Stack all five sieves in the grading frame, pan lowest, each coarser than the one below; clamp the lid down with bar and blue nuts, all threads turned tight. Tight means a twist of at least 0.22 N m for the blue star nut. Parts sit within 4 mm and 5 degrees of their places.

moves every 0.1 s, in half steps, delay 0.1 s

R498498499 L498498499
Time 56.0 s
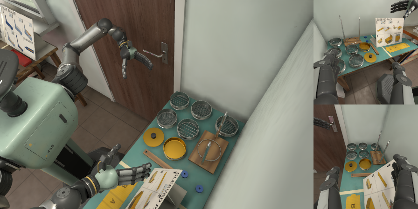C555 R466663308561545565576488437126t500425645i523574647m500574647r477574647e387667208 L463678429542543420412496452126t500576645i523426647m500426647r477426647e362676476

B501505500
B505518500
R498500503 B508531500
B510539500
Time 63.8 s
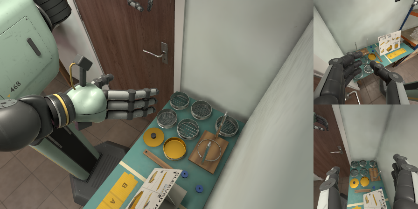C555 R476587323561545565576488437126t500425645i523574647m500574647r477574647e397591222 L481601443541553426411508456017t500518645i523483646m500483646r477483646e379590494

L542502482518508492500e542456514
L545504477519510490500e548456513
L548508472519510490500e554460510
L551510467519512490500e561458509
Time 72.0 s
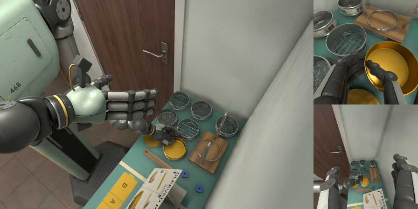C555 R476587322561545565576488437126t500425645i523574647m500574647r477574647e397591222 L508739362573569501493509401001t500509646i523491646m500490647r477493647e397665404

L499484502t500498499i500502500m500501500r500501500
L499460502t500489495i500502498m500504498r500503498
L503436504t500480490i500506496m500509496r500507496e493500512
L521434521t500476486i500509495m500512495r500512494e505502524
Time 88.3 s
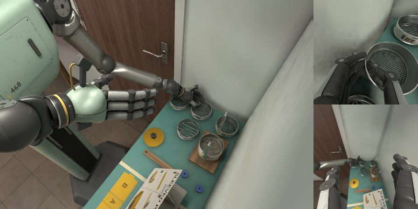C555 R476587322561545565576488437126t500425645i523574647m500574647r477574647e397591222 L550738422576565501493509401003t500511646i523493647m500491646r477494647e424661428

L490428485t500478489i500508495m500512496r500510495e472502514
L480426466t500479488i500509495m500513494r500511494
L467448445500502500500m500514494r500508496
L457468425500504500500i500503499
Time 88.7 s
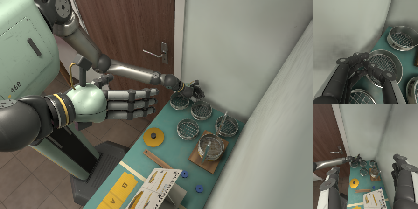C555 R476587322561545565576488437126t500425645i523574647m500574647r477574647e397591222 L548724418576565501493509401000t500502643i523501643m500490647r477503643e418662430

L452478418t500485491r500502500e465508480
L455478417500502500500
L453478416500504500500
L452478418t500490494i500498501m500514495r500497501
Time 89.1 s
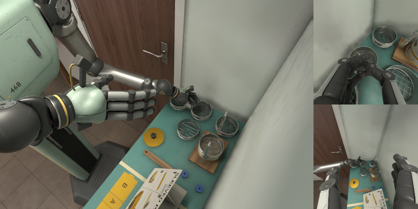C555 R476587322561545565576488437126t500425645i523574647m500574647r477574647e397591222 L539718401575566499491509401000t500500642i523503642m500489647r477507642e409664426

L454478419501502498500t500497498i500495503m500510497r500494503
L456478423501502498500t500503501i500492504m500506499r500491504e483504477
L466484442500502500500t500504500i500493503
L478490462500502500500t500502500m500505499
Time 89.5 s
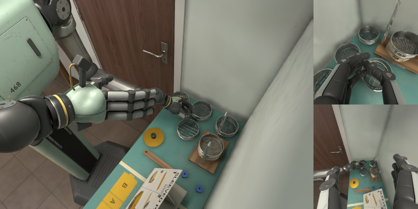C555 R476587322561545565576488437126t500425645i523574647m500574647r477574647e397591222 L529713383576565498489509401000t500503643i523499644m500490648r477502644e403665421

L488494480
hold
hold
hold
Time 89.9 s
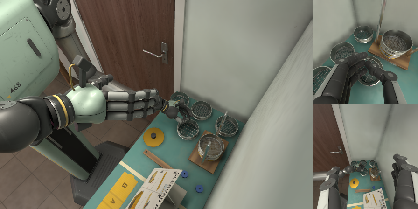C555 R476587322561545565576488437126t500425645i523574647m500574647r477574647e397591222 L526712378576565497488509401000t500506644i523495646m500492648r477498646e402665419

L508504518t500499500i500499501m500502499r500498501
L520512539t500505500i500495500m500497499r500493501
L530518560500498500500t500511501i500490501m500492499r500488501
L539524574501496503500t500512500i500490500m500491499r500487500
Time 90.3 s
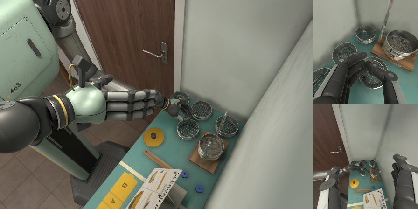C555 R476587322561545565576488437126t500425645i523574647m500574647r477574647e397591222 L529714383576565497488509401000t500508644i523493646m500491647r477495646e403665420

L544528582m500493500r500491500e534496526
L546528585500498500500t500505500i500496500e536494529
L544526584500498500500e538492526
L542526581500496500500t500500501m500501500e541492521
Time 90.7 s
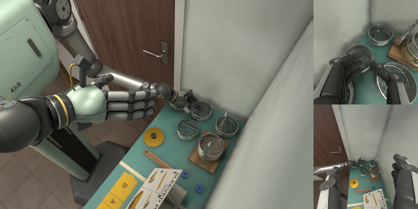C555 R476587322561545565576488437126t500425645i523574647m500574647r477574647e397591222 L539721401575566499490510401018t500518644i523484646m500483647r477484646e409664425

L543524579
L541524578500498500500
L530518560499498502500
L519512540
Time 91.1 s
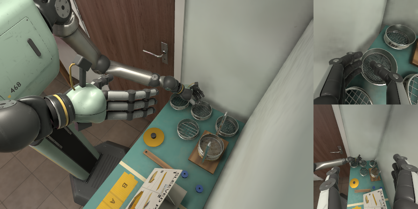C555 R476587322561545565576488437126t500425645i523574647m500574647r477574647e397591222 L549726418575566501493510401017t500518645i523484646m500484647r477484646e418662430

L508504518m500499500
L502498505
hold
hold
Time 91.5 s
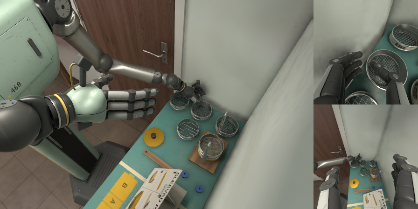C555 R476587322561545565576488437126t500425645i523574647m500574647r477574647e397591222 L551728421575567501493510401017t500518645i523484646m500483647r477484646e421661431

L497518498501500498500
L497536498
L497542498499498497500
L498534499t500498500i500501500m500502500r500501500
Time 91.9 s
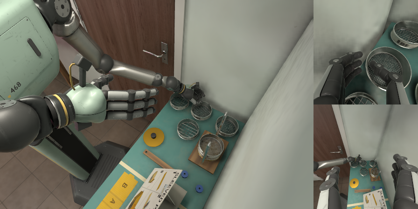C555 R476587322561545565576488437126t500425645i523574647m500574647r477574647e397591222 L550733421575566502493510401017t500518645i523484646m500483647r477484646e422661429

L496528500t500495500i500505500m500505500r500505500
L496522500t500495500m500505500
L496512500t500495500i500505500m500505500r500505500
Lt500495500i500505500m500505500r500505500
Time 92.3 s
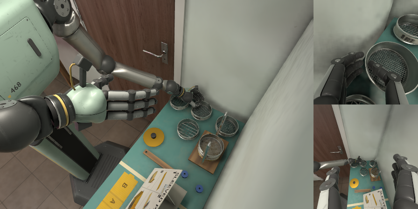C555 R476587322561545565576488437126t500425645i523574647m500574647r477574647e397591222 L550739421576565502494510401009t500514645i523487647m500487647r477488647e424661427

Lt500495500i500505500m500505500r500505500
Lt500495500i500505500m500505500r500505500
Lt500495500i500505500m500506500r500505500
L500494500t500493497i500503499m500505498r500503499
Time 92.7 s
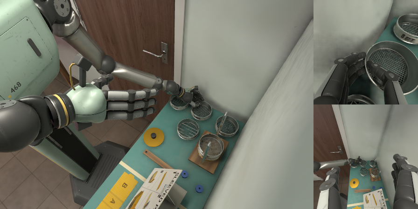C555 R476587322561545565576488437126t500425645i523574647m500574647r477574647e397591222 L550739421576565502494510401001t500510646i523492647m500491647r477493647e425661427

L500486500t500485491i500507496m500509495r500506496
L500464500t500479487i500509495m500512493r500509495
L498442499e480500519
L491428488t500480489m500513494r500511495e473502519
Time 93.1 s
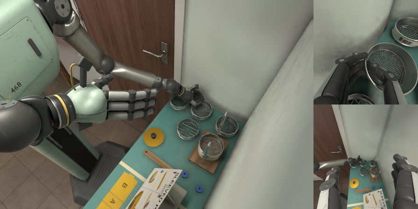C555 R477587322561545565576488437126t500425645i523574647m500574647r477574647e397591222 L550734421575566502494510401000t500508644i523496645m500492647r477494646e423661428

L480426470500502500500i500505498m500514494
L467446445
L457464425500504500500
L453476416
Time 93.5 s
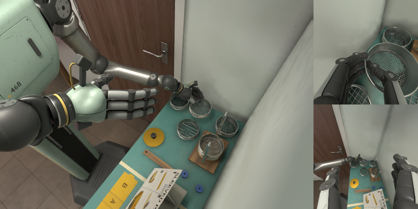C555 R476587323561545565576488437126t500425645i523574647m500574647r477574647e397591222 L545721412575566501493510401000t500508644i523497644m500492647r477495645e415662430

L453476416499502497500e469506478
L453478416499502497500
L452478418500504500500
L453478421i500504499
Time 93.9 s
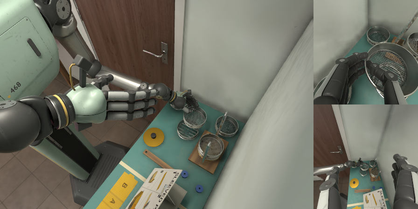C555 R476587322561545565576488437126t500425645i523574647m500574647r477574647e397591222 L535717394576565499490510401000t500508644i523497644m500492647r477495645e407664425

L457478425500502500500
L465484439500502500500e489504482
L476488461500502500500
L487494482
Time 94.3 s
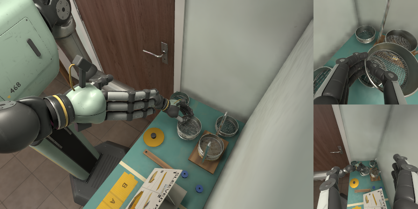C555 R476587322561545565576488437126t500425645i523574647m500574647r477574647e397591222 L526713379575566498489511401000t500508644i523497645m500492647r477495645e403665419

hold
Lm500515493
hold
L502498501498500499500
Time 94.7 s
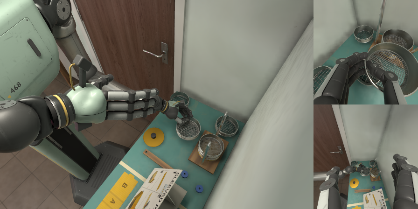C555 R476587322561545565576488437126t500425645i523574647m500574647r477574647e397591222 L526713378575566498488510401000t500508644i523497645m500492647r477495645e403665418

L514498492
L530498480497500498500
L552498465495500497500
L567498455496498495500
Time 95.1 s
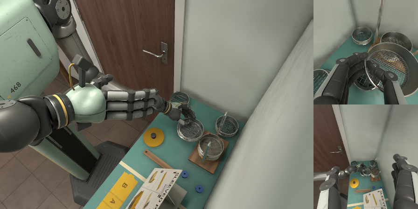C555 R476587322561545565576488437126t500425645i523574647m500574647r477574647e397591222 L530713375576565497489509401000t500508644i523497645m500492647r477495645e405665416

L575498448496498495500
L572498449495500497500e575484452
L565498454495500497500i500503499r500509496e569482458
L552500465495498497500e557482463
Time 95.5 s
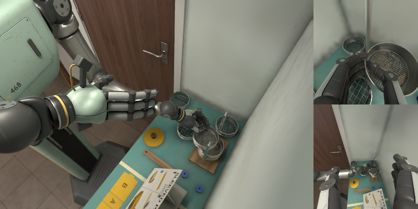C555 R477587322561545565576488437126t500425645i523574647m500574647r477574647e397591222 L547713363578562496490507401000t500508644i523497645m500492647r477495645e420663406

L530510480
L511518492498500499500
L500520500
L499514502
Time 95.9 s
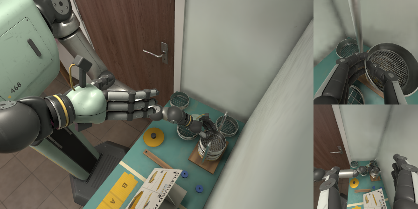C555 R476587322561545565576488437126t500425645i523574647m500574647r477574647e397591222 L553716359579562496491505401000t500508644i523497645m500492647r477495645e428661400

L498506503503500499500
L498500503505500498500m500516492
L498498503504500500500
L500498504504500500500t500484492i500502499m500512494r500507497
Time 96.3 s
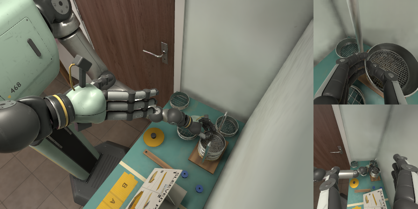C555 R476587322561545565576488437126t500425645i523574647m500574647r477574647e397591222 L553718359579561497490508401000t500508644i523497645m500492647r477495645e429660399

L499498502t500495498i500501500m500504499r500502500
L498498499t500501500i500499500m500499500r500499500
hold
L498498499i500498500m500499500r500499500
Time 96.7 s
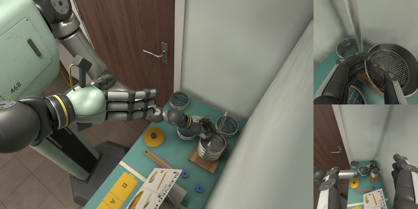C555 R476587322561545565576488437126t500425645i523574647m500574647r477574647e397591222 L553718359579561498490510401001t500509645i523497645m500491647r477494646e430660399

Lt500500499
Lt500503499i500496500m500497499r500497499
Lt500508500i500490501m500493499r500492500
Lt500509500i500489501r500490500
Lt500506500r500493501
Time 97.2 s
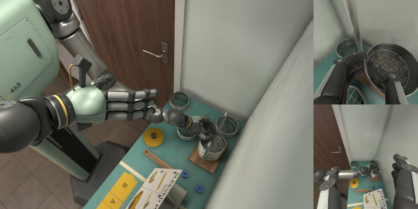C555 R476587322561545565576488437126t500425645i523574647m500574647r477574647e397591222 L553718359579561498490509401010t500514644i523490645m500486646r477489645e430660399

Lt500503500m500498500
Li500498501
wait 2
L497478501
L493456505
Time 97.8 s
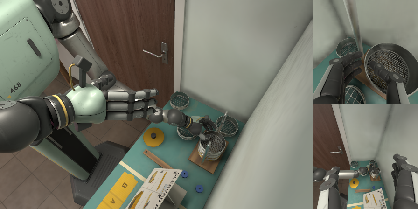C555 R476587322561545565576488437126t500425645i523574647m500574647r477574647e397591222 L553718359579561498490509401017t500518644i523483647m500483646r477484646e430660399

L468454524500498500500
L443464544502496501500e448518540
L425480557501496503500e438518550
L424490565501496503500e432514551
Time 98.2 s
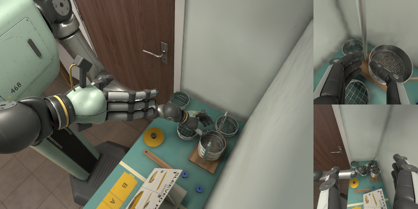C555 R476587322561545565576488437126t500425645i523574647m500574647r477574647e397591222 L547710364579562499492510401017t500518644i523483647m500483646r477484646e422663404

L444504579501494503500e445510549
L472514587501492503500e466504545
L509522590501492503500e496500537
L540526584501494503500e523496524
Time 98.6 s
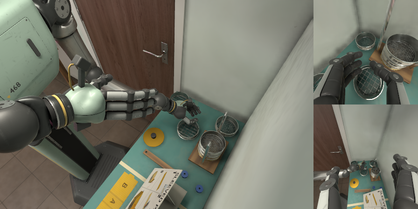C555 R476587322561545565576488437126t500425645i523574647m500574647r477574647e397591222 L535710380577564503496510401017t500518644i523483647m500483646r477484646e410665415

L555530581501496503500e541494516
L560530577499496502500e548492513
L559528574499496502500e552490509
L553526569501496503500e555488508
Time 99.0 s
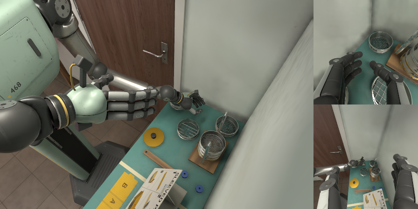C555 R477587322561545565576488437126t500425645i523574647m500574647r477574647e397591222 L546716397576565506499510401017t500518644i523483647m500483646r477484646e417664419

L540518555499496502500
L527512538
L513506518
L503500506
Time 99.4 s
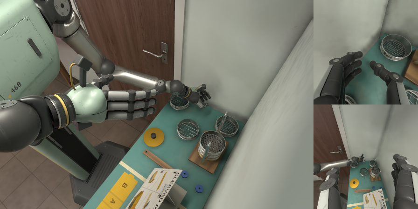C555 R476587322561545565576488437126t500425645i523574647m500574647r477574647e397591222 L556721409575566508502510401017t500518644i523483647m500483646r477484646e426662421

hold
hold
hold
hold
B504502498
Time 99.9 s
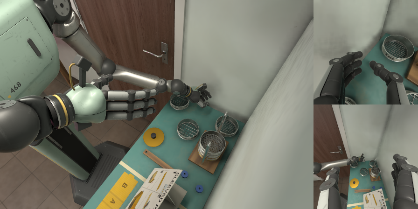C555 R476587322561545565576488437126t500425645i523574647m500574647r477574647e397591222 L557722410575566508502510401017t500518644i523483647m500483646r477484646e426662421

B514506492
L500500500 B526511484
B535514478
B538515477
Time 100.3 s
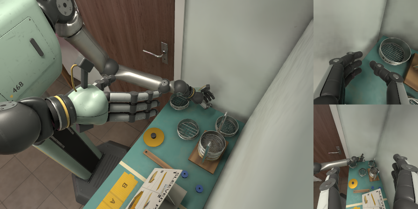C555 R480586320563544564575487435126t500425645i523574647m500574647r477574647e400591222 L563721406575565506499510401017t500518644i523483647m500483646r477484646e434661420

B534514479
B523510486
hold
hold
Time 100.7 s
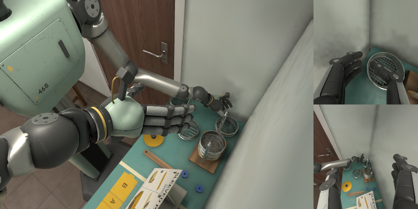C555 R497588313566545560571489430126t500425645i523574647m500574647r477574647e406591220 L583723394575566502493510401017t500518644i523483647m500483646r477484646e453662416

L487488502501500498500
hold
hold
hold
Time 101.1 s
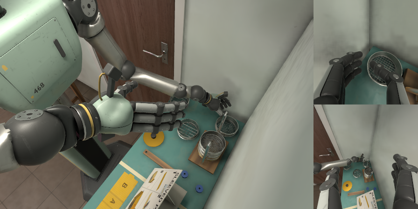C555 R492586314567544560571487430126t500425645i523574647m500574647r477574647e406590220 L580721394575566502493511401017t500518644i523483647m500483646r477484646e452662416

L503502499
hold
hold
hold
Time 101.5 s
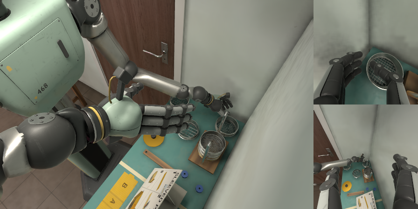C555 R495587313566545560571488430126t500425645i523574647m500574647r477574647e406591220 L582722394575566502493511401017t500518644i523483647m500483646r477484646e453662416

L497514501
L500534500498500499500
L498550499
L496558500499500497500
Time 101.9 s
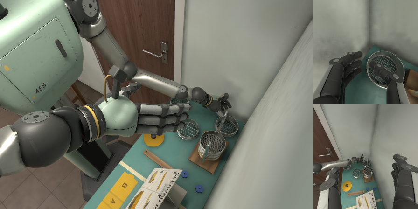C555 R494587313567545560571488430126t500425645i523574647m500574647r477574647e406591220 L581725394575566502493510401017t500518644i523483647m500483646r477484646e453661415

L496548500
L496532500499500497500t500499501i500502500m500501501r500501501
L496522500t500496501i500506500m500504501r500504501
L497518501t500496500m500505500
